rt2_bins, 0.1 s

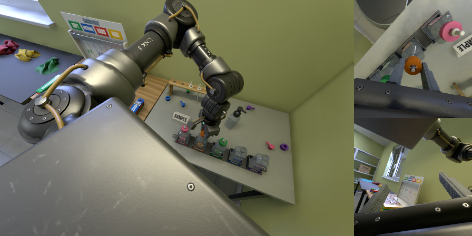R 155 172 263, 14 85 50, 78 -41 47, 110. L 399 148 151, 0 0 -100, 56 83 0, 34. Base. Head 43 56. Camera 102 48 708, 41 38 -83, 68 -73 0

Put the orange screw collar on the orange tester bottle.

0 128 128 128 128 128 128 0 128 128 128 128 128 128 184 128 128 128 128 128
